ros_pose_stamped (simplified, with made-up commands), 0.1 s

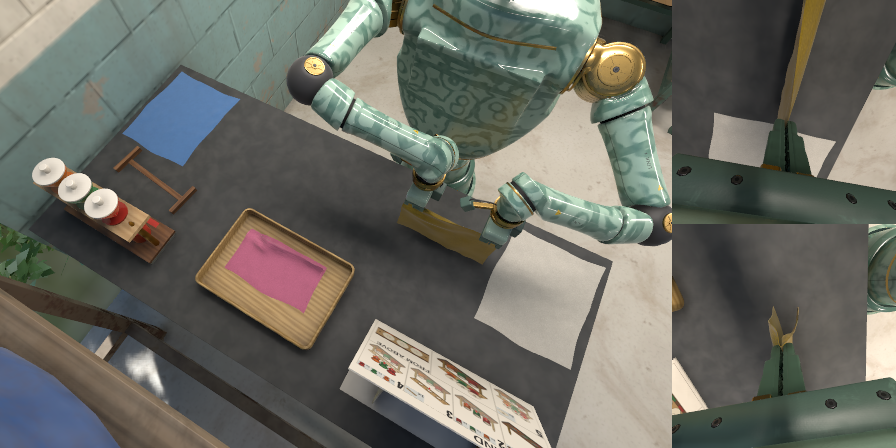R 363 17 155, 0 1 -100, -100 -1 0, 2. L 366 197 156, 1 0 -100, -100 -1 -1, 2. Base. Camera 826 66 1035, -33 -21 -92, -49 87 -2
right_pose: {position: {x: 0.3632, y: 0.0172, z: 0.1549}, orientation: {x: -0.709, y: 0.705, z: 0.002, w: 0.002}}
right_gripper: {position: 0.0019}
left_pose: {position: {x: 0.3661, y: 0.1973, z: 0.1560}, orientation: {x: -0.710, y: 0.704, z: -0.003, w: 0.003}}
left_gripper: {position: 0.0019}
base: {forward: 0.0000, left: 0.0000, turn_left: 0.000}

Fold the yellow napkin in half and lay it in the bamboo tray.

right_pose: {position: {x: 0.3638, y: 0.0173, z: 0.1788}, orientation: {x: -0.709, y: 0.705, z: 0.002, w: 0.001}}
right_gripper: {position: 0.0000}
left_pose: {position: {x: 0.3667, y: 0.1975, z: 0.1800}, orientation: {x: -0.710, y: 0.704, z: -0.002, w: 0.002}}
left_gripper: {position: 0.0000}
base: {forward: 0.0000, left: 0.0002, turn_left: 0.000}
